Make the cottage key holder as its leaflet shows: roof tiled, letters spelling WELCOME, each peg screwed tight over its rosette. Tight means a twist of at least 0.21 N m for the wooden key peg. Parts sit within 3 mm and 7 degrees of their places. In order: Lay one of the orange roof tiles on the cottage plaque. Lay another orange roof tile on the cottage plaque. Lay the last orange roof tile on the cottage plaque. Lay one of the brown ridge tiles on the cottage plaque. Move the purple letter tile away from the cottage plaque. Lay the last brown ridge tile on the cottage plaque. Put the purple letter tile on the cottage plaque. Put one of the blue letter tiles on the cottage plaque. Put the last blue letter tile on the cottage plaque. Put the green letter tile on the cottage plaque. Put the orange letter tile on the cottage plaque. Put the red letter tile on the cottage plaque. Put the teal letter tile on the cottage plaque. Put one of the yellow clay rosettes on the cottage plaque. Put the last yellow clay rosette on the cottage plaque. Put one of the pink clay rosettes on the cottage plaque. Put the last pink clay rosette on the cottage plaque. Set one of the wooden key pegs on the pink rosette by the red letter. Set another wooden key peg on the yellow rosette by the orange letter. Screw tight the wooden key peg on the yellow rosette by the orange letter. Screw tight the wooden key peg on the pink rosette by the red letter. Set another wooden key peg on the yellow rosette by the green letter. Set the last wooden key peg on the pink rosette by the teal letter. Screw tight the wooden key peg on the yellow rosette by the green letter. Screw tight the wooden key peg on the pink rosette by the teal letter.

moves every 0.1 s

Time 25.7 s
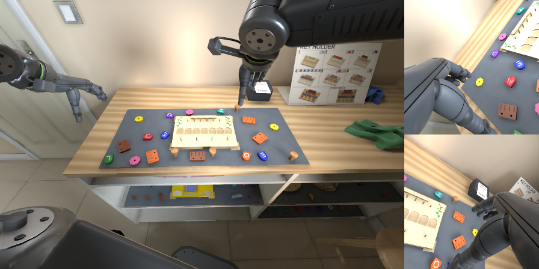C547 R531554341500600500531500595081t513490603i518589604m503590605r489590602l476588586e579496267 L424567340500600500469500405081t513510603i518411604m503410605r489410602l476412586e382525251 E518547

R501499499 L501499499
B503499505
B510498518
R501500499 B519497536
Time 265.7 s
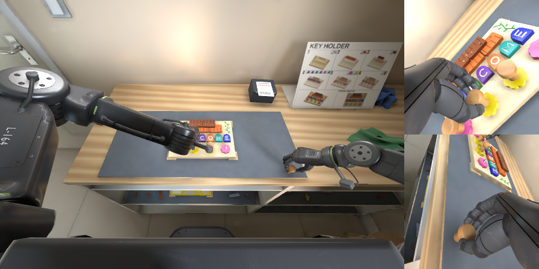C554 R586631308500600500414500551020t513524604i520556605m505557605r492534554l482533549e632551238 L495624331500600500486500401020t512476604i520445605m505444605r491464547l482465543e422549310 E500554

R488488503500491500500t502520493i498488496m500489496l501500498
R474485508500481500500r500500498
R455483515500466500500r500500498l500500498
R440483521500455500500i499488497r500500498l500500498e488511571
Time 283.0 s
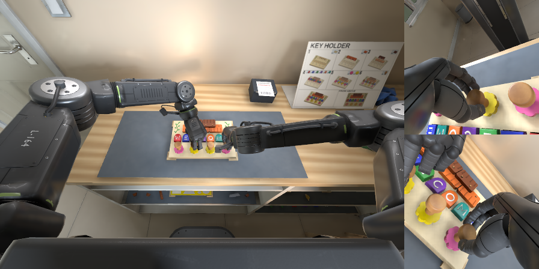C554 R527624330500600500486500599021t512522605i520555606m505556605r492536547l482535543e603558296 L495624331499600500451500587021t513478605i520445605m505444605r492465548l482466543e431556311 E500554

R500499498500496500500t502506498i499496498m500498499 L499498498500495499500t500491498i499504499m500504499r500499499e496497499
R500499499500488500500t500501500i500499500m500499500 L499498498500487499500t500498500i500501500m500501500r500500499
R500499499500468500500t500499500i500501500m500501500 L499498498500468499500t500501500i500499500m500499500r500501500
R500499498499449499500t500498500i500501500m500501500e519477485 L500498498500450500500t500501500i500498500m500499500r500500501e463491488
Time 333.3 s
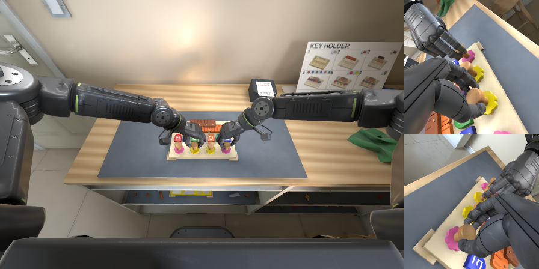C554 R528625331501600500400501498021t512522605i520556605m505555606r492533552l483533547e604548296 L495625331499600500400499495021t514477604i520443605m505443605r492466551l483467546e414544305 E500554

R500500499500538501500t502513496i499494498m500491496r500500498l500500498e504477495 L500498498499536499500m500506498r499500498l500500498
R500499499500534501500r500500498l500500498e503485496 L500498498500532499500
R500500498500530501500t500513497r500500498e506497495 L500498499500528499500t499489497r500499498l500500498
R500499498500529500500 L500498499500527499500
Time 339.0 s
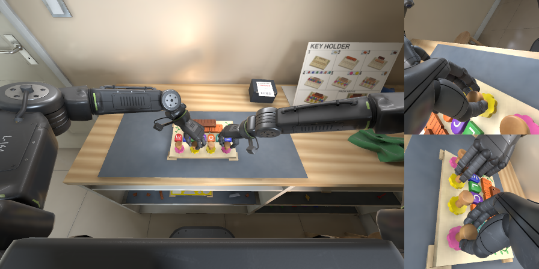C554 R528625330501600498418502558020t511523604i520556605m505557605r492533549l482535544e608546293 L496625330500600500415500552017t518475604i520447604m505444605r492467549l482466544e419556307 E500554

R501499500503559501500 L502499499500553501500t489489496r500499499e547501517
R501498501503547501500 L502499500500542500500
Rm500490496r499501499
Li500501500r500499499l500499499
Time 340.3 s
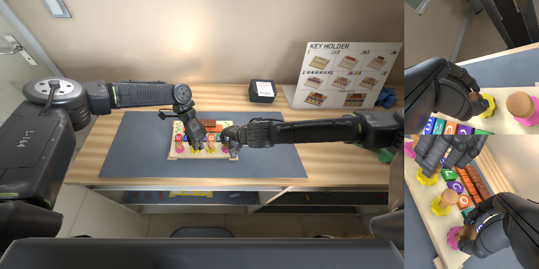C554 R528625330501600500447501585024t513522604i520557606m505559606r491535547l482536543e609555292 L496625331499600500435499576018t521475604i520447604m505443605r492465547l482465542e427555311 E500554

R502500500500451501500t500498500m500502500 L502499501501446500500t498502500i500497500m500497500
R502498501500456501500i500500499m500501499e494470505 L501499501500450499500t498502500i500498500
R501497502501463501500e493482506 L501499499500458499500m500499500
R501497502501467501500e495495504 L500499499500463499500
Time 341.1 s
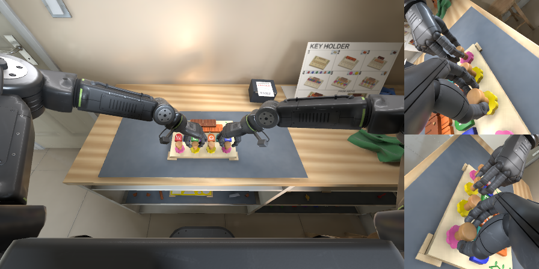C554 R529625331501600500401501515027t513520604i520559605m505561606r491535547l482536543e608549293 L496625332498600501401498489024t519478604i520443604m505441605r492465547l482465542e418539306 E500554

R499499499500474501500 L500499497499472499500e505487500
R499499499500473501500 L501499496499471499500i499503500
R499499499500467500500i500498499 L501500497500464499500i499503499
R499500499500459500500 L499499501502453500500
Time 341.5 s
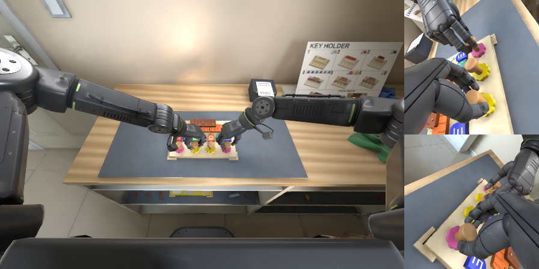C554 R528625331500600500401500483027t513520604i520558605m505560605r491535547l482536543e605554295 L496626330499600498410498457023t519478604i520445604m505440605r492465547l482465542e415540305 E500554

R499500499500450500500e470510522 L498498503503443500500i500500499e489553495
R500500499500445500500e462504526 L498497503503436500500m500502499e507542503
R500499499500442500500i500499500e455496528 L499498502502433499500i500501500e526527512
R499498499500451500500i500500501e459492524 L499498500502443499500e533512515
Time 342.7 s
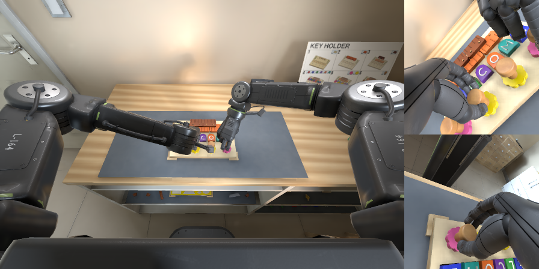C554 R528625331500600500449500414024t513521604i520557605m506558605r491534554l482533549e588554306 L496625331500600500485500401023t515478604i520442605m505442605r492467553l482467548e421555308 E500554

Rt500504500i500496500m500499500e497492502 Lt499495499i499503500m500503499l500500501e501490501
R499500499t500499500i500495500 Lt502481494i499510497m499508496r500499499l500500498
R500500499500501500500t501507498i500497499m500495498 L500500499500501500500t503479493i499510497m499509496r500500497
R500500499500502500500t502521493i499492497m499489496r500500498l500500498e498497502 L500500499500502500500t503479492i499510497m499510496l501500498e501496500
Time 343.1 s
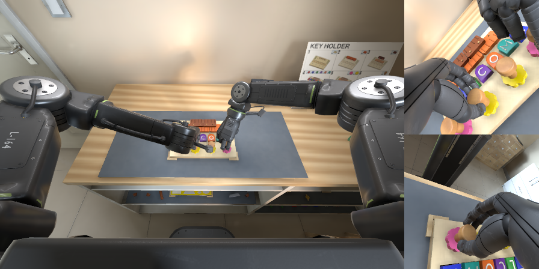C554 R528625331501600500447501415022t513521605i520555606m506557605r491534555l482533550e588552306 L496625331500600499483499401020t514476604i520443605m505444605r492466554l482467548e421553309 E500554

R500500499500511500500t503526491i498490496m499487495e506497497 L500500499500511500500t503478492i499511497m500511496r500500498l501500498e495495498
R499499499500520500500r500500497 L500499499500520500500r500500498
R499499499500528500500i498490497l501500498 L500499499500528500500t503478492m500510496r500500498l500500498
R499499499501532501500t504527490i498489497m500487495r500500498 L500499499500532500500r500500498l500500498
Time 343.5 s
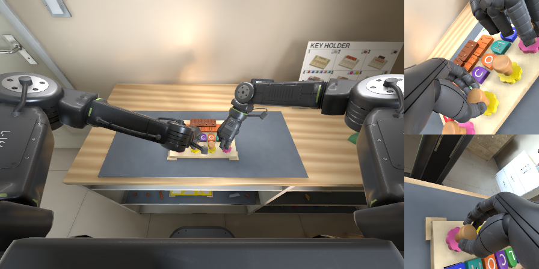C554 R528625331501600500433501425019t512523604i520554605m505556605r491534553l482533548e591551305 L496625331500600499467499406019t516476604i521444605m505444605r492466551l483467546e418550307 E500554

R499499499501533501500t504530488i498487496m500485494r500500498l501500498 L500500499500533500500
R499499500501532501500t505533485i498485495m499484493r500500498l500500498 L500499499500532499500t500475489i498513496m500511495r500500498l500500498
R500499499500500500500t506533484i498485494m499483492r500500498e499501501 L500499499500500500500t499472488i497515495m500512495r500499498e500500501
Rt508533484r500500498l500500498 Ll500499499
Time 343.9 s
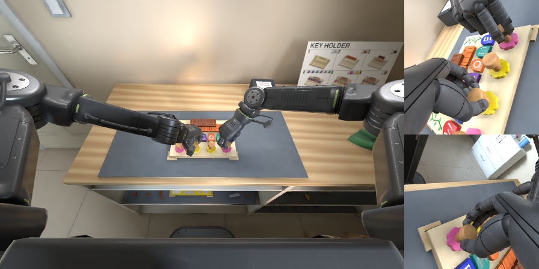C554 R528624331501600501414501449018t509524604i521553605m505556605r492534550l482533546e598550301 L496625331500600500440499420017t520474603i520443605m504446604r492466549l482467544e414547305 E500554

Rr500501498 Lt496474488
Lt497473488r500499499
hold
Lt498474488i499514495
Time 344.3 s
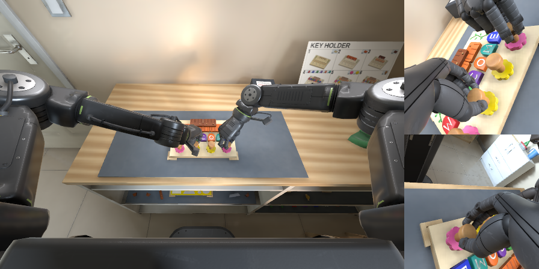C554 R528624331501600500421501439018t512524604i522553605m505556605r492535548l482533544e595550302 L496624331499600499450499414018t519475604i519444605m504445604r492465548l482466544e415549306 E500554

R500500498500503500500i496485494r500501499l500501499 Lt499487496i499507498m501506498
R500500498500508501500 L500500499501502500500t501500500i499500500m500501500
R500500498500515501500 Lt500501500i499499500m500499500
R499500499500523501500 L500500498t500501500i500498500m500498500
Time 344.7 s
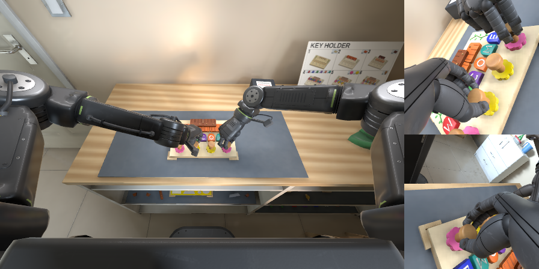C554 R528624331500600500417501445018t511524604i521553605m505556605r492535548l482534543e597550301 L496624331499600500449500414021t520477604i519442605m504445605r492465548l482466544e415549306 E500554

R499499499500529501500e515494490 Lt499501500i500498500m500498500
R499499499500532500500t509533484r500501499l500501499
R499499499500494500500 Lm500499500
L499500500i500501500
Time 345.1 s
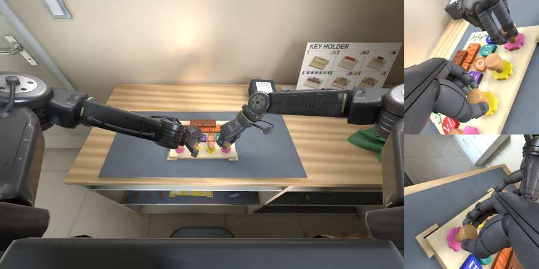C554 R528625331501600500405501468018t508524604i521553605m506557605r492536547l482535543e601549299 L496626331499600500448500415024t519478604i519441605m504442605r492465548l482466544e415550306 E500554

Rt512532485m499481492 Li500502500m500500499
hold
Lm500501500
Rt505523492i497490497m498489496 Lt500501499i500499500m500499500
Rt501506499i499498499m499497499 L500499498500502500500t500502499i500498500
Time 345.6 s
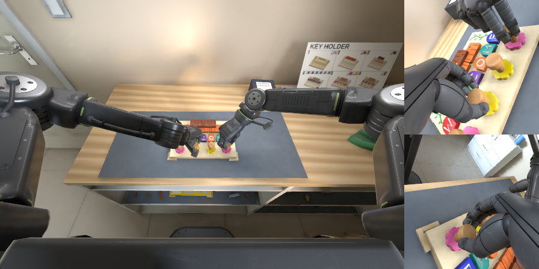C554 R528625331500600500412500453019t513523604i521554605m507556605r492536547l482535542e599552300 L496626331499600500448500414024t519479604i519442605m504442604r492465548l482466544e415549306 E500554

Rt500499500i500501500m500501500 L500499498500503499500m500499500
R500500499500501500500t500499500i500501500m501501500 L500499498500505499500t498502501r500501502l500500501
Rt500499500i500502500m500502500 L500499499500506499500t496502501m501499501r500501504
Rt501499500i500502500m500502500 L500499499500508500500t495501501r500501503l500501504
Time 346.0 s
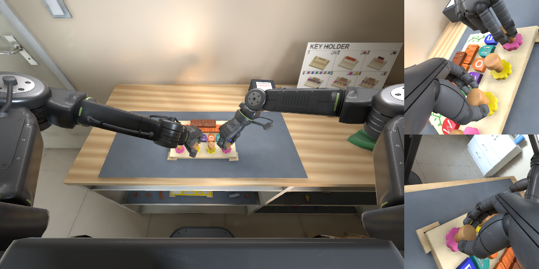C554 R528625331500600500412500453023t512521605i521555605m507558605r492536547l482535542e599552300 L496625331500600500445500416028t518481604i519440605m504441604r492465549l482466544e415549306 E500554

R500500499500502500500t501494500i500507500m500506500r500500501l500500501 L500499498500514500500t496501500m501499500r500501505l500501503
R499500500500504500500i500506500m499505499r500497503l500498504 L499500498500527500500m501499500e497481498
R499500499503505501500t500497500i499504500m499503500r500499504l500499503 L499500497500539500500r500500503l500500501
R500499498510506505500m499500500r500498504l501498505 L499500497499547500500l500500501e514458503
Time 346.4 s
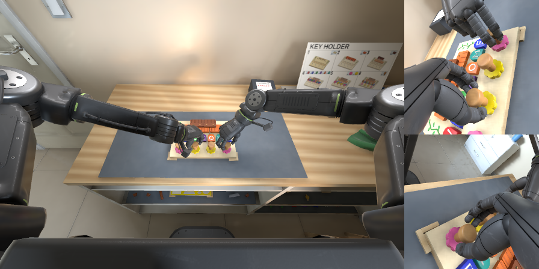C554 R528626331500600500410500457034t513516605i521562605m506563605r492534550l481534545e599552300 L496626330500600500425500433030t513482604i519440605m505439605r492467554l482467547e414545305 E500554

R501500496518505508500r500500505l501499503 L500499496499547500500r499500501l500500501e533448507
R502499495523504510500l501499503 L501498499500537499500l500500502e535456507
R502499495525503511500 L501496503502526499500r500500501e507492502
R501500495525503511500r500500502l500500501 L500497504502523499500m500503499e482530497
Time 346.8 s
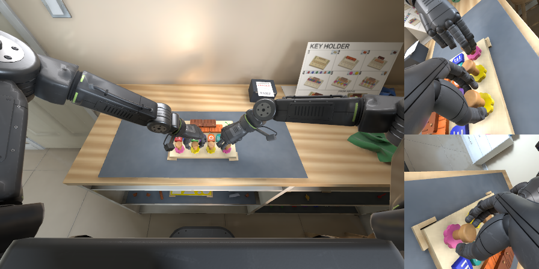C554 R528626331493598519408501461034t513516605i520562605m505563605r492534554l482533549e607551293 L496626329499600498404499470031t513482604i519440605m505438605r491467555l482467549e421532307 E500554

R500501495526503511500l500500501 L499499500501526500500m500501500e472550495
R499502495526504510500 L497500498500534499500
R500501495526505510500e517506481 L498499498499539499500e487538497
R500500495520504508500e512508485 L500498498499532498500e498533500
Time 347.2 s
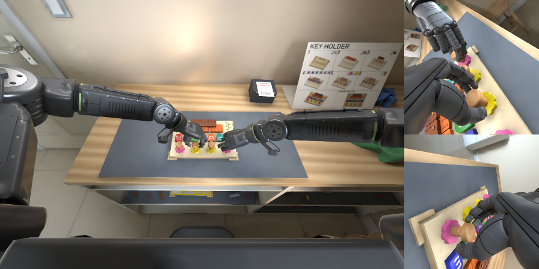C554 R529626331483585550406501466034t513516605i520562605m505563605r492534556l482532550e614551287 L496625331499600501400499506030t513482604i519440605m505439605r492466556l482467550e414547305 E500554

Re508508490 L501498498500520499500
L501499498500509499500
hold
hold
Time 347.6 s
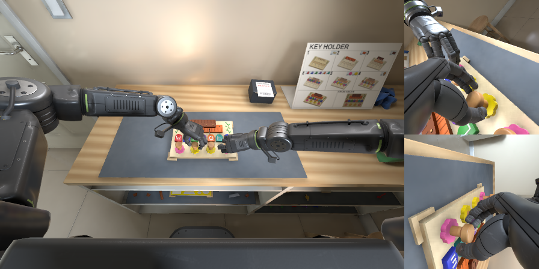C554 R528626330480579558405500468034t513516605i520562605m505563605r492534556l482532550e616554284 L496626331500600500403500524030t513482604i519440605m505439605r492466556l482467550e414552306 E500554

hold
R498499498500501500500t500505500i500496500m500496500 L500500501500501501500t500496500i500504500m500505500
R498498499500504500500t500510500i500491500m500490500 L500500502500503501500t500491500i500510500
Rt500504500i500497501m500497500 Lt499490500i500505500m500505500
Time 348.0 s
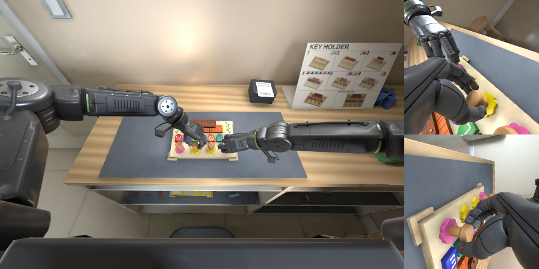C554 R528626330481579559405500469026t512520605i520558605m505558605r492534556l482532550e616555284 L496626331500600500403500525024t513479604i520444605m505442606r492466556l482467550e415552306 E500554

Rt501513497i499495499m500495498r500500498l500501499 Lt499501500i500505500m500501500
Rt503526490i498489496m499491495l500500498 Lt500488497i499506498m500507498r500500499
Rt504533485i498484494m499486493r500500497l501500498 Lt502475490i498512495m499513494r500500497l501500498
Rm499487494l501500498 Lt504465484i498517493m499517492
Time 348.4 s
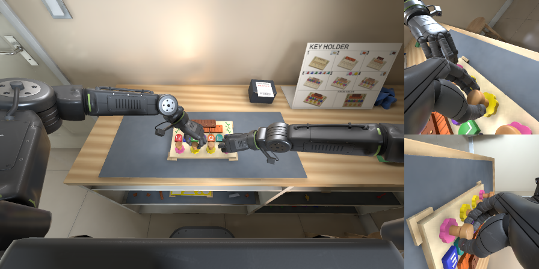C554 R528626331482579559404500471020t513524604i520557605m505556604r492534554l482533548e616557283 L496626331500600500404500526020t513478605i520446605m505444605r492466554l482467549e415553306 E500554

R498499498500501500500t504532485i498482494m500485494r500500498l501500498 L499500500500501500500t503466484
R497500498500505500500r500500498l500500498 L499499500500505500500i498517494m500516493r500500498l500500498
R496500497500511500500r500500498l500500498 L499499500500510500500r500500498
R496500498500516500500r500500498l500500498 L500499499501515500500r500500498l500500498
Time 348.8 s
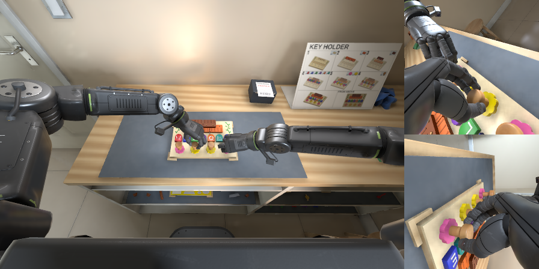C554 R528626330485579559403500475020t512523604i520555605m505555604r492534551l483533546e617560282 L496626331499600500405500530018t515476604i522446605m506444605r492467552l482467547e416553306 E500554

R497500498500520500500 L500500499500518500500
R497499499501522500500t506534484i497485495m499487495r499500498l500501498 L499500499500519500500i496518493r500500498l501499498
R497499499501522500500 L499500499500520500500
R497499500501522500500 L499500499500520500500
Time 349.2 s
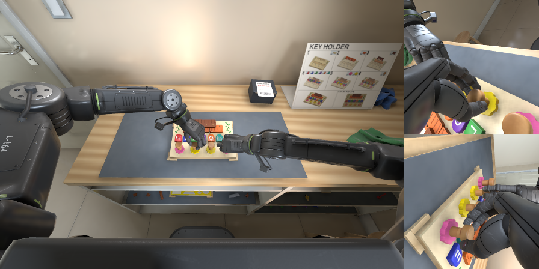C554 R528626330499579561400501497019t509523604i520554605m505554604r492534549l482534544e617570278 L496626332500600500413500549018t518476604i522446605m505445605r492467550l483466544e419556308 E500554

R497498500501523500500r500501499l500501499 L500500499500520500500t498468485r500499498l500500499
R497498500501523500500 L499499499500520500500
R497498500501523500500 L499500499500520500500
R497498500501523500500t510534484r500501499l500501500 L499500499500520500500t495468485r499499499l500499499e517501506
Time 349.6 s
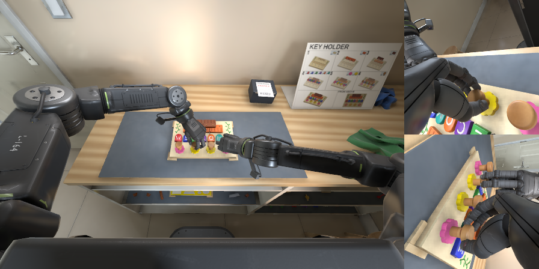C554 R527626330514579560402500522019t509523604i520554605m505555604r492535548l482535543e614578277 L496626332500600500426500567017t519475604i522447605m505446605r492466548l482466544e423558309 E500554

R498498500501521500500 L499499499500519500500
R498498500501516500500e488513507 L499499499500514500500
Lt493469485r500499499
Rt511533484i497484493m500486494r500501500
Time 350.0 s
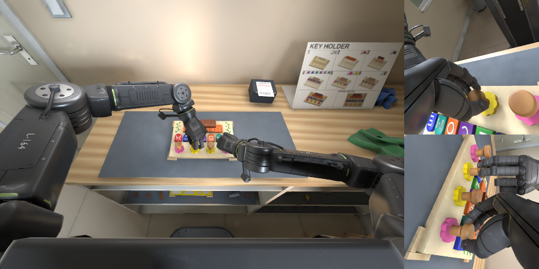C554 R528626330525579556408500540018t509524604i521555605m505555604r492535547l482535543e610582279 L496625331500600500438500579017t520475604i522446605m505446605r491465547l482465543e427558310 E500554

L500500499
hold
Lt491468484
Rt506518495i498492498m499493498 L500500499501499500500t496483494i498509497m500508497
R499498498500498501500t499500500i499500500m500499500 L500500499501498500500t501500500i500501500m500501500
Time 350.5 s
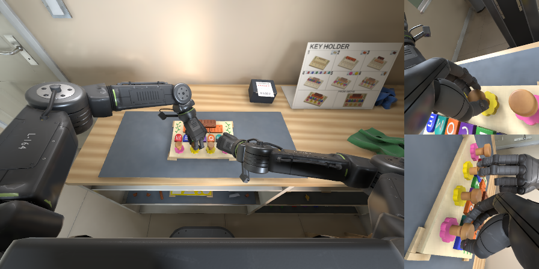C554 R528626330525579556409500541019t509523604i521555605m505555604r492536547l482535543e610583279 L496626331500600500438500579017t520476604i522446605m505446605r492464547l482465543e428558310 E500554

R499498498500496501500t500499500i500501500m500501500 L500500499501497500500t500501500i500499500m500499500
R500498498500495501500t500499500i500501500m500502500 L499500499500496500500t499501500i500498500m500498500
R500499498500494500500t501499500i500501500m500502500 L499500499500494500500t498501500i500498500m500498500
R500499498500491500500t500499500i500502500m500503500 L499500499500492500500t499502500i500498500m500497500
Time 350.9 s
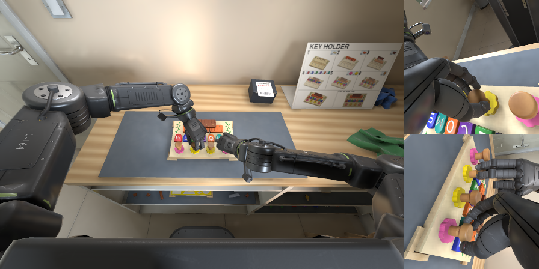C554 R527626330521579558406500535024t509520604i521558605m506557605r492536547l482535543e611581279 L496626331500600500434500575023t521478604i522443605m505443605r492464547l482465543e427558310 E500554

R501500498500483499500t502494500i500507500m500506500r500498502l500498502 L499500499500485500500t496505500i499495500m500494500r500500502l500500502
R502500497500471499500t503494500i499506500m500504500r500499503l500499502 L499499499500474500500t494505500m500495500r500501503l500501502
R503500497500462500500t503497500i499502500r500499505l500498504 L499499499500466500500t494503500i498497500m500498500r500502506l500502505e477492492
R503499498499460501500t502500500r500499503l500500503 L500499499501464500500t496500500r500501505l500501503
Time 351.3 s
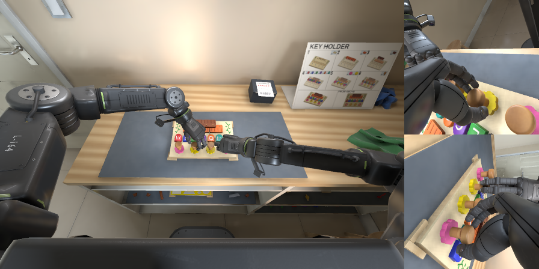C554 R527626329503579561400501504034t512515604i520563605m506562605r492535551l482533546e616574277 L496626331499600500416499554032t515483604i520439605m505438605r492466551l482467546e421557308 E500554

R503498499499461501500r500500502l500500502 L500499499501465499500i499500500m500501500r500500503
R504496502500470502500r500500502l500500501e498445521 L500499499500472499500r500500502l500500501
R504496503501482501500l500500501 L499499499500482499500t499500500r500500502l500500501
Rr500500502l500500501 Ll500500501
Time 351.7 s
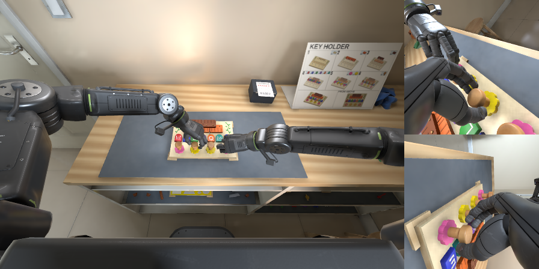C554 R528625330483578559404500472033t512516604i520562605m506562605r492534554l481534548e617559282 L496626331499600500404499527030t513482604i520439605m505439605r492466554l482467548e416553306 E500554

Rr500499502l501499502 Ll500500501
Rl501499502 Lr500500501l500500501
hold
R499500499 Ll501501501
hold
R498500499
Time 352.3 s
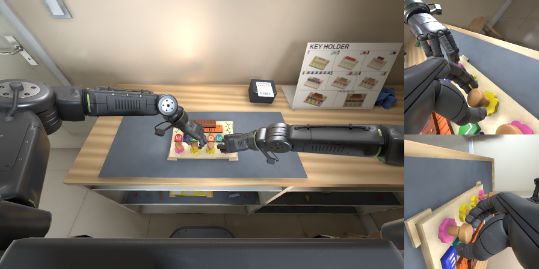C554 R528625330482579559404500471033t512516604i520562605m506562605r492533555l482533550e617557282 L496626331500600500403500526030t513482604i520439605m505439605r492466556l482468550e415553306 E500554

R498500498
hold
hold
hold
Rt500503500i500498500m500498500 L499499498500501500500t500498500i500503500m500503500
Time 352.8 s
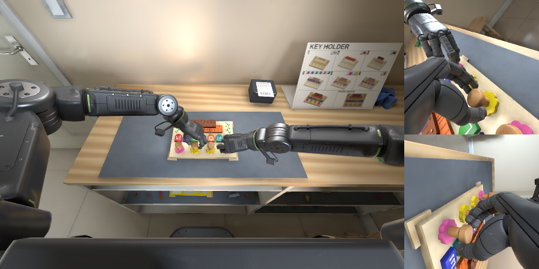C554 R528626330482579559404500471033t512516604i520562605m506561605r492533555l482533550e617557282 L496626331500600500403500526030t513482604i520439605m505439605r492466556l482468550e415553306 E500554

R500500499500501500500t500509500i500492500m500492500 Lt500492500i500509500m500508500
Rt500505500i500495500m500496500 L499499497500502499500t500497500i500502500m500501500
Rt501509498i499496499m500497499r500500499l500500499 L499499498t501486497i499507498m500506498r500500498l500499499
Rt502520493i499492497m499494497r500500498l500500498 Lt502474491i498512496m500511495l500500498
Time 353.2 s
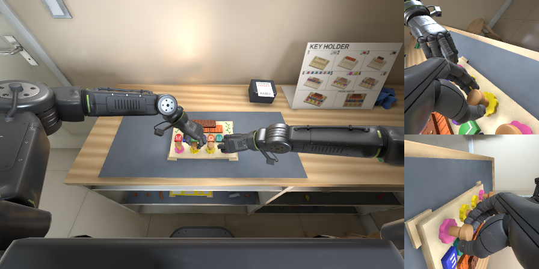C554 R528626330483579559404500472023t512521605i520557605m506557605r492533555l482533550e617558282 L496626331500600500404500528023t513478604i520444605m505443605r492466555l482467549e415553306 E500554

Rt504531486i498486495m499487494r500500497 L500499499500500500500t504467485i498516494m499516493r500500497
Rt504531486i498485495l501500498 Ll501500498
R499499498500501500500t504532486i498483495m500486495r500500498l501501498 Lt504468485i498517494m499517493r500500498l501499498
R498500497500505500500r500500498 L500499499500504500500r500500498
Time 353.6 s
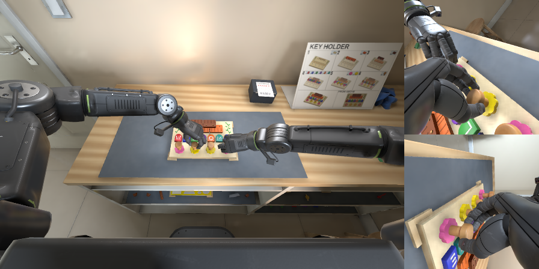C554 R528626330483579559404500473020t512523604i520556605m506555604r492533552l483533547e617558282 L496626331500600500404500528019t513476604i520445605m504445605r492466552l483467546e415553306 E500554

R497500497500511500500m499486494r500500498l500500498 L500499499500509500500r500500498l500500498
R497500497500516500500r500500498l500500498 L500499499500513500500t503468485r500500498l500500498
R497500498500520500500 L500499498500516500500
R497499499500522500500t506533485i498486495r500500498l500501498 L500499498500517500500t502467484m501515493r500500498l500499498
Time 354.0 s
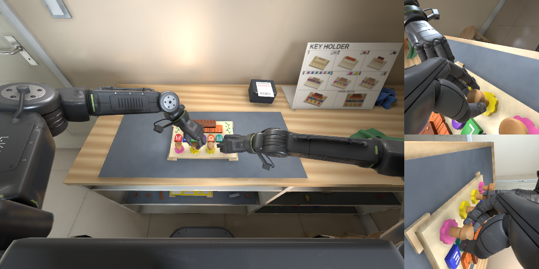C554 R527626330494579561401500489019t509522604i520554605m504554604r492533550l482533545e618566279 L495626331500600500409500541018t515476604i520445605m503446605r492466550l482467544e416555306 E500554

R497499499500522500500 L500500498500517500500
R497499499501522501500 L500500499500517500500e514504506
R498498499501523500500t510534484m500488495r500501499l500501499 L500499498500518500500t499468484r500499499l500499499
R497498499501523500500 L500499498500518500500
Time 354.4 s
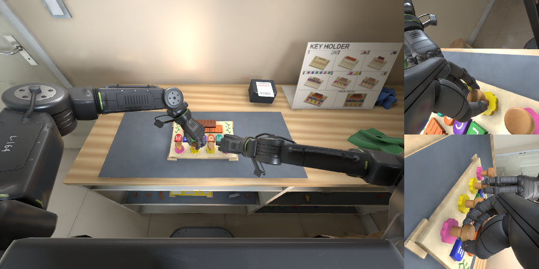C554 R527626330506579560401500510018t507523604i521553604m504554604r492534548l482534543e616574277 L496625331500600500417500556017t518476604i520445605m503446604r492466548l482466543e420556308 E500554

R497497499501523500500 L500499498500518500500t496468485
R497497498501523501500 L499499498500518500500
R496496497501522501500t512531486i496487495m500487495r499501499 L499499497500517500500t494468485m502513494r499499499
R496496497501516500500 L499499497500512500500
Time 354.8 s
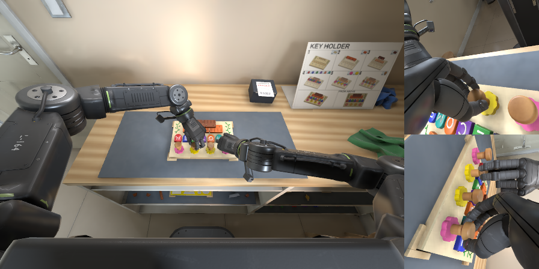C554 R528627330523579556407500537015t507526603i520554604m505554604r492535547l482535543e612581277 L495625331500600500431500572017t519475604i520445605m504447604r492465547l482465543e424558309 E500554

R496496496501509500500t514529486i497486495m500486494
Lt491468484r500499500
hold
L500499499501501500500
Lt489468484
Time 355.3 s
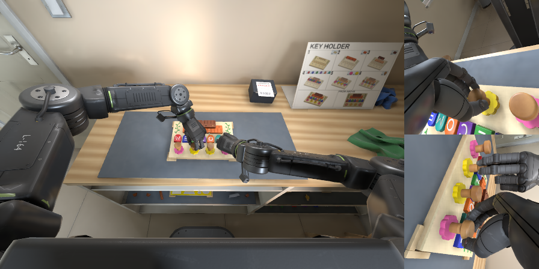C554 R528626330526579556409500542013t509527603i521553605m506553603r491535547l482535543e610584278 L495625330500600500433500575017t520475604i520445605m504447604r492464547l482465543e425558309 E500554

R497497496500499501500t507515495i498492498m499494498 Lt496483494i499509497m500506497
R498498497500497501500t499500500i500499500m500500501 L500500499501499500500t501500500i500501500m500501500
R499499497500496501500t500499500i500500499m500501500 L500500499501498500500t500501500i500499500m500499500
R499499497500495500500t501499499i500500499m500502499 L499500498501496500500t498501500i500499500m500498500
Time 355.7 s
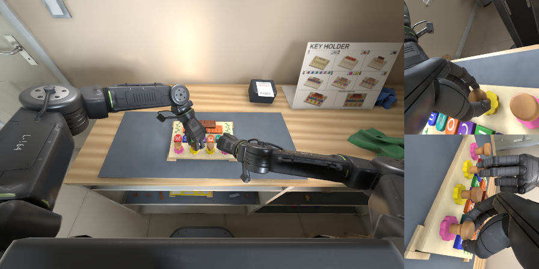C554 R528626330524579556408500539018t507524603i522556605m505554604r491535547l482535543e610583278 L496625331500600500432500574021t522478604i520443605m504446605r492464547l482465543e425558310 E500554

R499499497500493500500t501499499i499500499m500502499 L498500498500495500500t498501500i500498500m500497500
R498498495500491500500t501498500i499501500m500502500 L498499498500493500500t498502500i500497500m500497500e496498499
R499499495500483500500t503492501i499506500m500507501r500499503l500499503 L499499499500487500500t496505500i500496500m501495500r500502502l500501503
R500499494500470500500t505492501i499507500m500509501 L499499498500477500500t494504500m501495500r500501503
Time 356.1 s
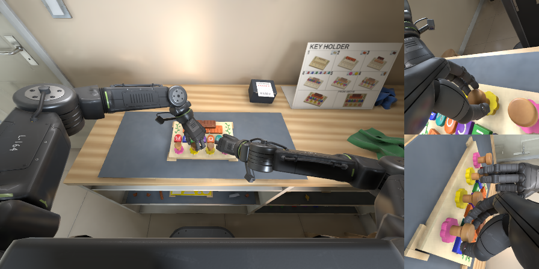C554 R527627329517579559404500527028t509519604i521560605m505560604r491534549l482534544e612581277 L496626331500600500425500567028t518481604i520440605m505441605r492465548l482466544e423558309 E500554

R502499496500461500500t505494501m500506501r500499506l500499505 L499500498500470500500i500499500m501497501r500501506l500502505e479492492
R503498497500458501500t502498500i499501500m500501500e514451507 L499500498500467499500t496500500r500501504l500501503
R503497499500460502500t500501500m500498500 L499499499500468499500r500500503l500500502
R504496502500470502500r500500502l500500501 L500499499500475499500r500500502l501500501
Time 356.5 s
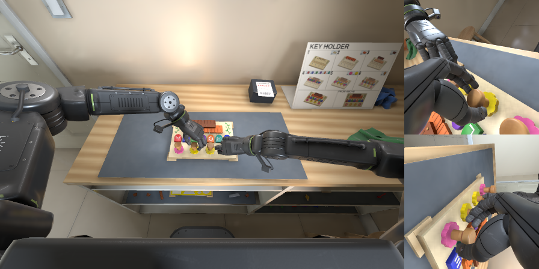C554 R527627328489579560402500481034t512516604i520563605m505563605r491534554l482534548e617567279 L495626331500600500407500536031t513482604i520439605m505439605r492466553l482467548e417554307 E500554

R504496504500483501500i500499500r500500502l500500501 Lt499500500l501501502
hold
R501499501500498500500 Lr500500501l500500501
hold
